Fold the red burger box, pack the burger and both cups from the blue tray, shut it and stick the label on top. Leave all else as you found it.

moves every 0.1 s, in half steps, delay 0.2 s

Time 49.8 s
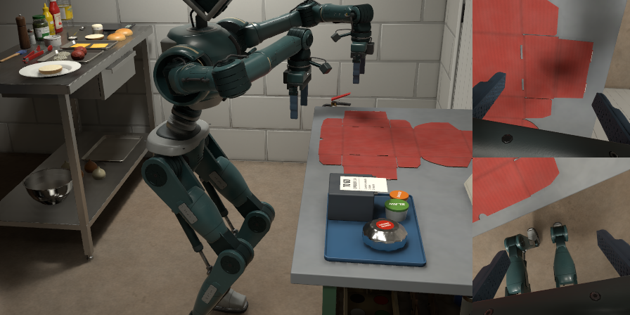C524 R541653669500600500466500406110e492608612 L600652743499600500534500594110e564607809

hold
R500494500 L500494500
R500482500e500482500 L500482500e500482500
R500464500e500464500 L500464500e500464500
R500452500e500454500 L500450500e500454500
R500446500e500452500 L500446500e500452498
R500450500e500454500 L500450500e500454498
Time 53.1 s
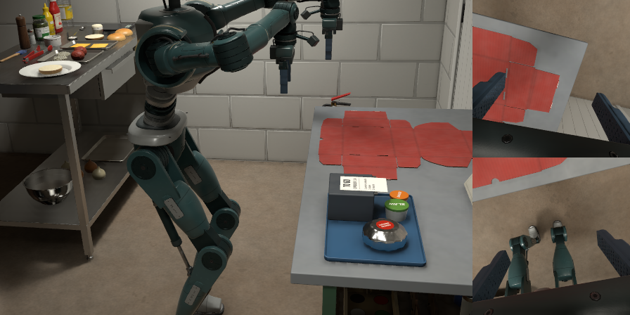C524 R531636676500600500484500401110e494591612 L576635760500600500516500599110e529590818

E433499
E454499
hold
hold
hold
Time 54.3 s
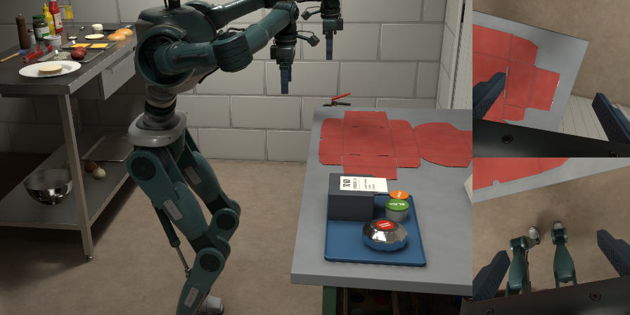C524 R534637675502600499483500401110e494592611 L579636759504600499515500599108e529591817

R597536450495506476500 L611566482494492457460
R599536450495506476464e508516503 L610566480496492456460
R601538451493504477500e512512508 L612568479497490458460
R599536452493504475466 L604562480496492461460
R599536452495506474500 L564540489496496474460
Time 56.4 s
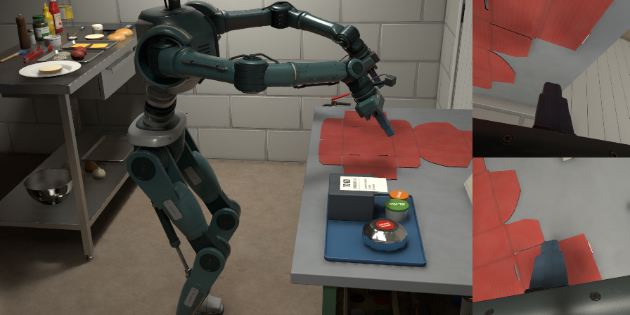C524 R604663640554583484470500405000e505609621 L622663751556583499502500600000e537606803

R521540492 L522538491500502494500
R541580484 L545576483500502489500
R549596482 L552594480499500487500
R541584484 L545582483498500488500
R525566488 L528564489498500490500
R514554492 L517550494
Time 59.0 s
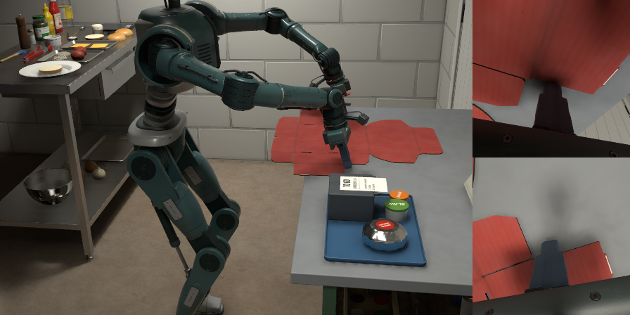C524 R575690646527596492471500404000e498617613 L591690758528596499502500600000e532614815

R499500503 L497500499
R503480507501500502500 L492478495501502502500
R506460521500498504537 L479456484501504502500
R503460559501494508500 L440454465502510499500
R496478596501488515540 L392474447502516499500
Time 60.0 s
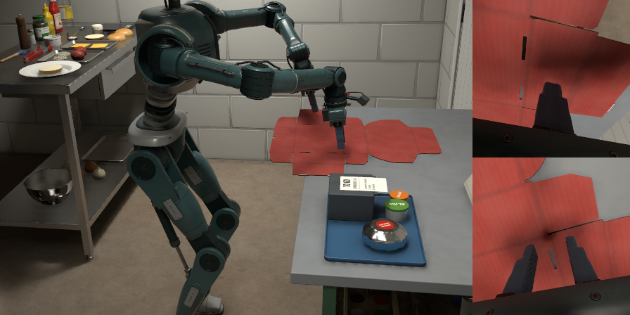C524 R574683674512599496482498402042e509615627 L560681743527596498518497598000e532608817

R497534527501496504540 L364494434502520499500
R498542505500498500536 L384518441503520492500
R500538500 L411544452503518484500
R502524499 L449568472500510478500
L484580491497504480500
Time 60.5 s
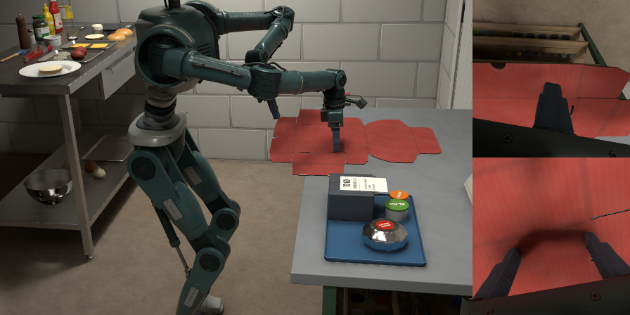C524 R573690685507600497486498401086e514619637 L526681727531595496535492593000e538610799

L516578498497500486500
L529560498
L526512495496498501500
L515464494493496503500
L512440493490494502500
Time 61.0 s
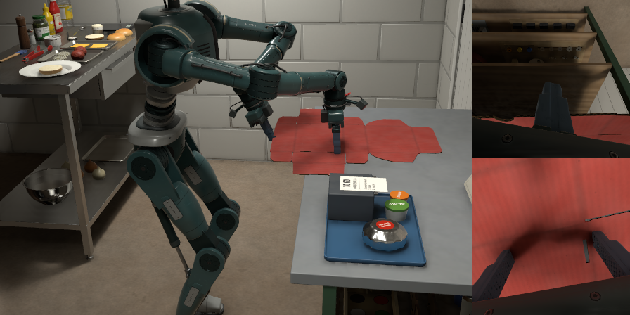C524 R573690685507600498486499401100e514620637 L524699724542590494537489592000e539622787

L516440492488492502500
L526442490487492505500
L536446488488492509500
L547452484489490511500
L554460484490490514500
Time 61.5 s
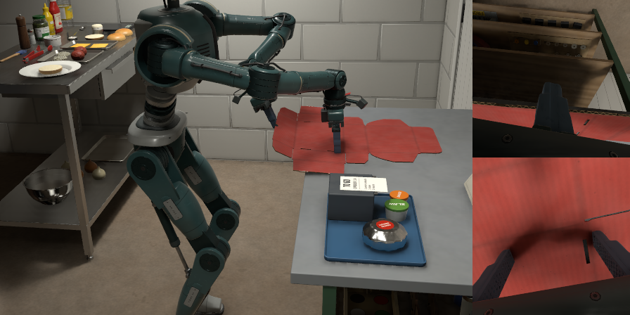C524 R573689685508600498486499401100e514619637 L528685723539591488531499595000e539615793

R497524503 L559470486491488516500
L562476489494488517500
L565486490496490512500
L567496490498492507500
L563512491
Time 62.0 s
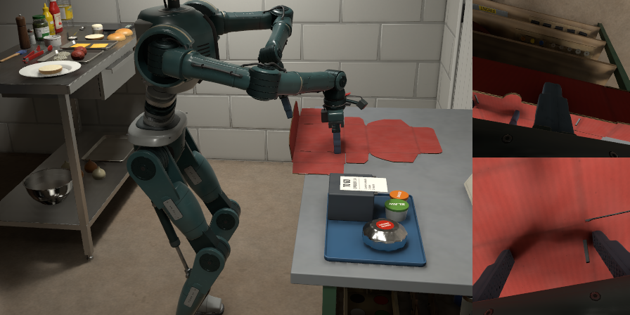C524 R573690685508600498485500401100e514620637 L541676720527595485520509598000e538610800

L557524491
L547530495
L539532496
L531534497
R496522501497500503500 L527540498
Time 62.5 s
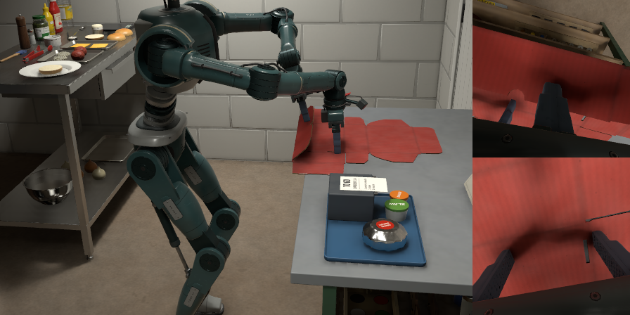C524 R573690685508600498485500401100e514620637 L553680718525596486518510598000e538611799

L525544499
L521546499501498502500
L519548499
L517548500
L517546500501500504500
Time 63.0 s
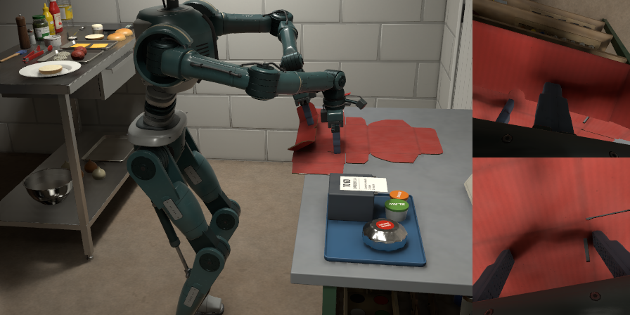C524 R573690685509600498485499401100e514620637 L556683717527595485517510598000e538613798

hold
hold
hold
hold
hold
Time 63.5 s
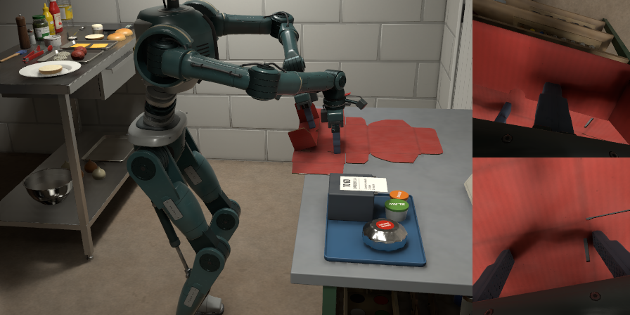C524 R573690685508600498485499401100e514620637 L557686717527595486517510598000e538615798

hold
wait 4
L513494512495500508500
L522464524487498516500
L531442537482492520500
R497520499 L530436540476486522510
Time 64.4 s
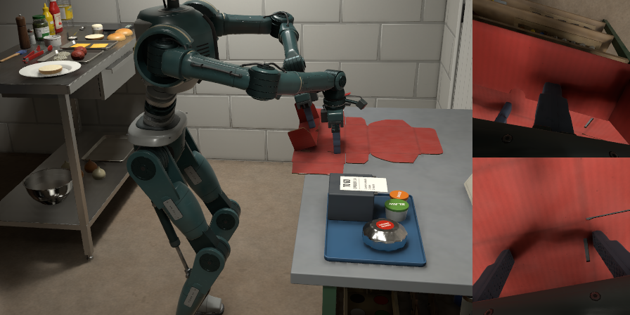C524 R573690685508600498485500401100e514620637 L557685717525596484518512598000e538614799

R496504501496502501500 L535444547468476529500
R493488505498512501494 L542452555461468538515
R483482513501538502500 L546456560457462544500
R475482520503566501489 L548456563453458546509
R469492527503586503500e505494507 L547458563453456546500
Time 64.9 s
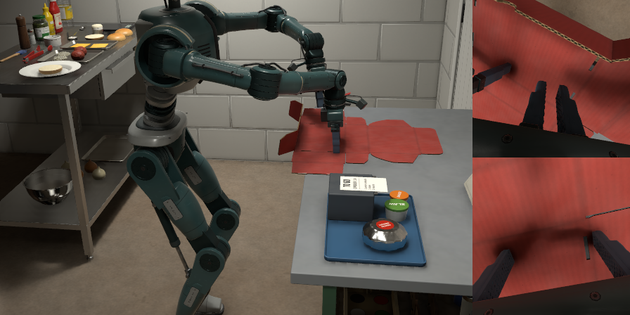C524 R572689686507600498481499402098e514619637 L566670729506593463495537593017e531613817

R468498527503594503494 L548462563453456546508
R466500530503596503500 L548466559454456547500e472520532
R465500531505596502493 L551470549456454549507
R466500530505596502500 L553482533460456552500
R468502527505592502496 L554494518464460557505
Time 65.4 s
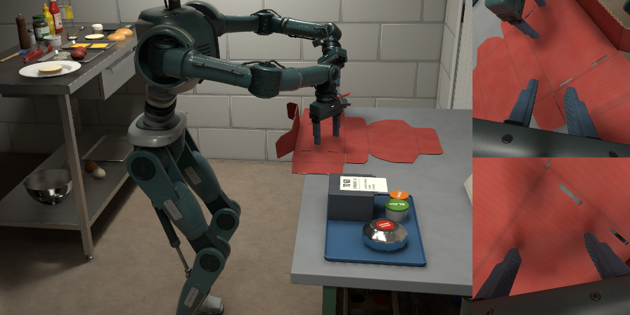C524 R565687692503600497419500441081e515618638 L579659746494568427442557558034e522618830

R472506523503578501500 L555506505465462560500
R479512517503560501500 L556512496467462560506
R489522511503534501500 L557516493470460561500
R495526504502514499500 L557514493470460561506
R498518501498504488500 L557514493470462561500
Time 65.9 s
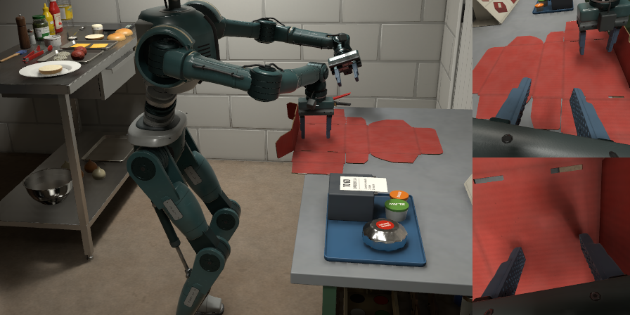C524 R557687699500600499401500511070e514621638 L594658750498538407405528513052e524626825

R500508500495500476500 L557514493470462561506
R500506500494500472500 L559516493470460563500
R500506500496500472500 L560516494470460561506
R500506500496500472500 L560516494470460561500
R500506500495498470500 L555514494471464558500
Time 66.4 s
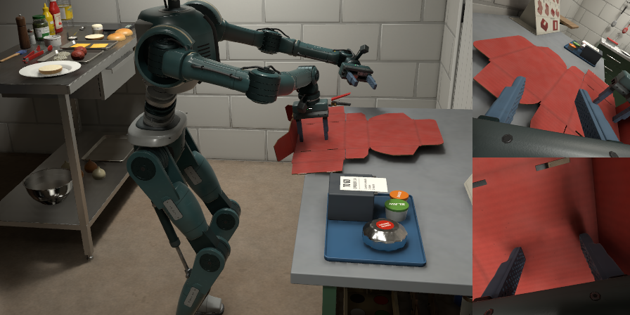C524 R556689699514599497403514517070e513621636 L609661749518515403407470478064e528634815

R500506500495498470500 L535510497482476537500
R500506500494500472500 L515504494
R502508499496500484500 L498500471
L491502442500500500500
L488502428e503502490
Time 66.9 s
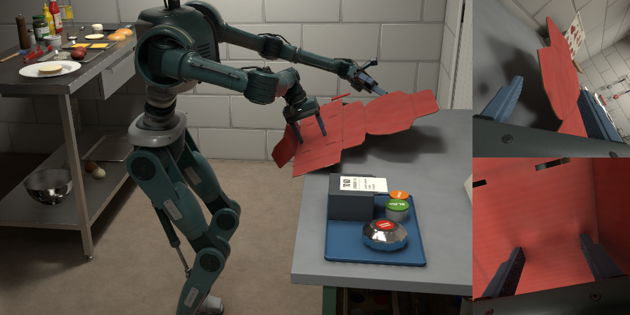C524 R556689700539592493410540516070e512621634 L620664747538507408433433468070e528638810

L489502427e506500487
R502508499499500498500 L488502428
R502510499500500500500 L489504431500500500492
R504510499502500510500 L495504459500502500500
R504512499504500522500 L497510482501506502484
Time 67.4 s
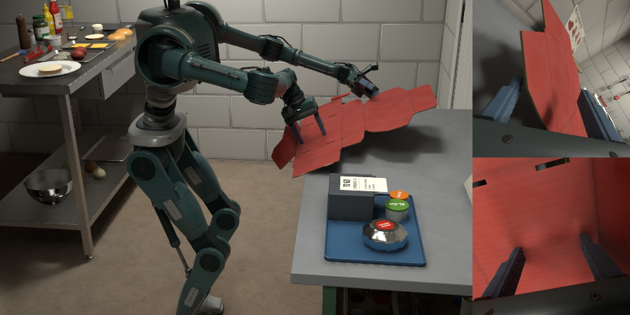C524 R556688700541591493411542516070e512621633 L616664730537507408433433468070e529639808

R504514499505500530500 L494510496500512504500
R504514499507500536500 L489506500500516504494
R504514499507498536500 L482500503501518502500
R502514499506498534500 L475496503502520495494
R502514499504500528500 L465488505506524481500
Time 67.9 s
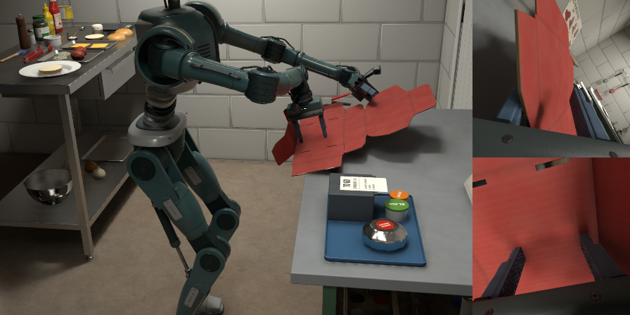C524 R556689700522597496404523517070e513621635 L615665725530508405432431473048e531639802

R500514500504500522500 L455484504508528465491
R500512500503498514500 L448478505506532455500
L446476503503532452490
L442476500499532451500
L441484503497530452489
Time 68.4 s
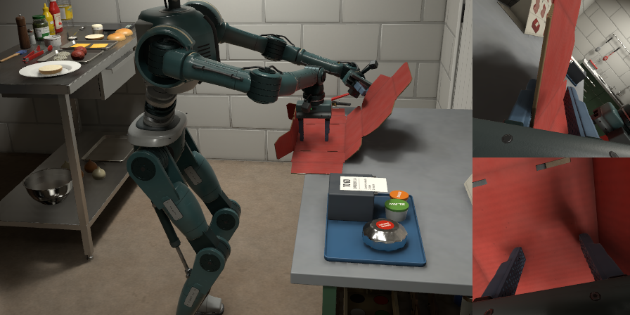C524 R556690699502600500402502518070e514622638 L605662726510508401415449487034e531637804

L445490502494528455500
L449496502493526458493
L462500502494518468500
L474502504496510478492
hold
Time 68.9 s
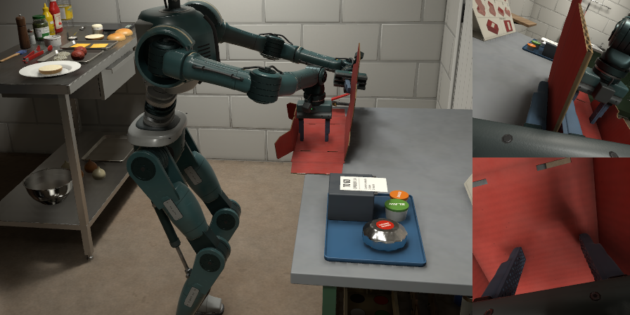C524 R556690699501600500402501517070e514622638 L590658727487505401401490513007e530638808

R500510500501500502500 L496502500499502498500
hold
hold
hold
L499502498501500502500
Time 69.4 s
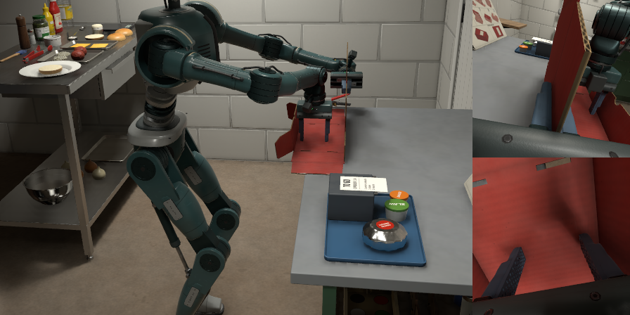C524 R556690699500600500401500517070e514622638 L587658728483505402401501517002e529638810

L497508499504500500500
L497514499507500502500
L497514499509500501500
hold
hold
hold
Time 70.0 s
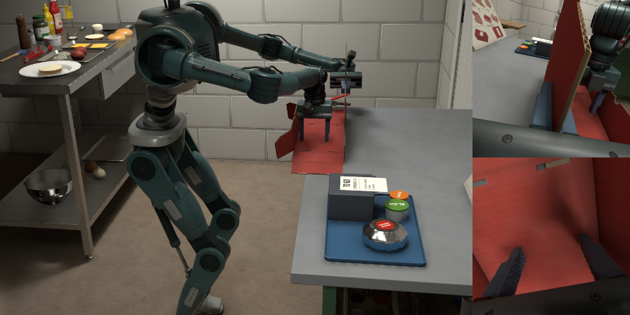C524 R556690699500600500401500517070e514622638 L586658728483505402401502517002e528638810

R500484496503496497483
R499462487506488493472 L499516498510502503500
R502452467515472484500
R502460448523456476471
R502466437528446472500e428490395
R501468435528444472478
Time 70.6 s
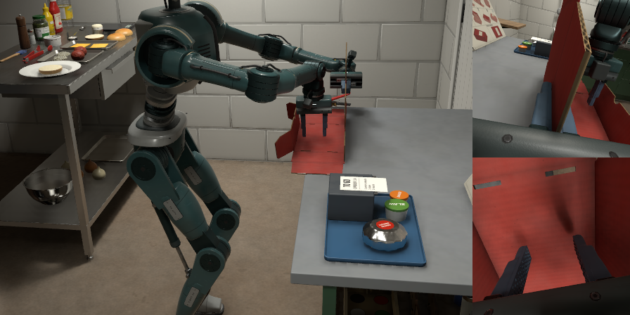C524 R556684696505600505400505507050e511619632 L586658728482505402402502518002e528638810

R505472434527444470500
R506478431524446467488
R508486426520446462500
R511496421519448459495
R514502418516450458500
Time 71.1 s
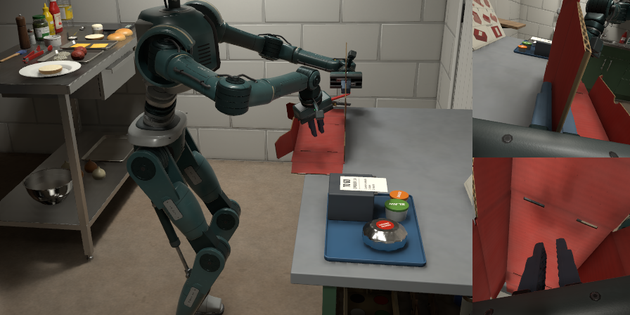C524 R557676679521591536413535464011e491619608 L586658728482505402402502518002e528638810

R517506416514452458495
R533514419514460463500
R553524420513468472500
R577532439510478481500
R592534465507488489500
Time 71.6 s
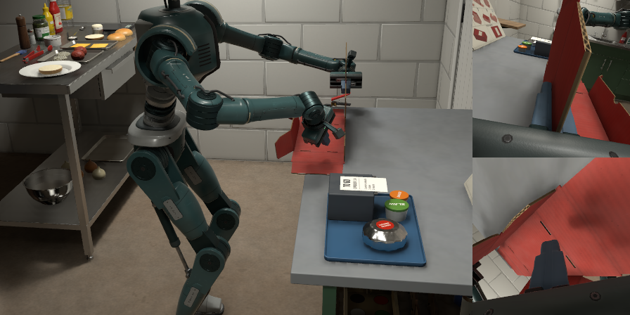C524 R562676658531574560453567443000e475625599 L586658728482505402402501518002e528638810

R573532511
R540522549499498498500
R494512552492498497500
R458504535487498494500e467484470
R440500527482496492500
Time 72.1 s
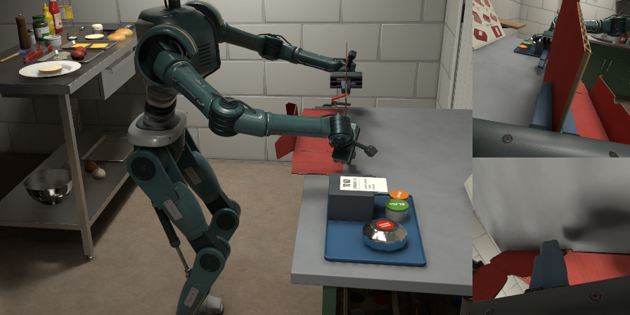C524 R579684654530567568465574442000e489633610 L586658728483505402402501518002e528638810

R440498538479494489500
R449498551476492488500
R463498561474492488500
R482500567475492490500
R499500571475490490500
